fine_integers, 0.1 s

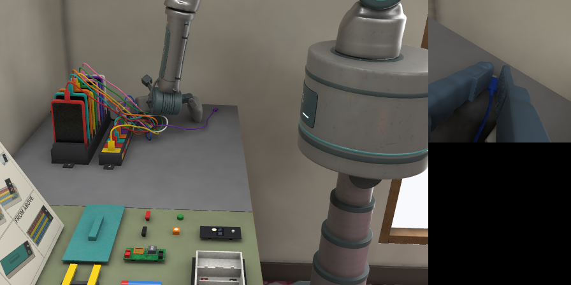R 599 -317 18, 28 -90 -34, -94 -32 6, 11. Base. Camera 444 1160 539, -4 -91 -40, -100 2 4
59916,-31665,1844,17490,-11922,11679,1055,0,0,0

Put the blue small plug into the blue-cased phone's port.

59729,-31627,1640,17415,-11789,11753,2639,-5,0,-2
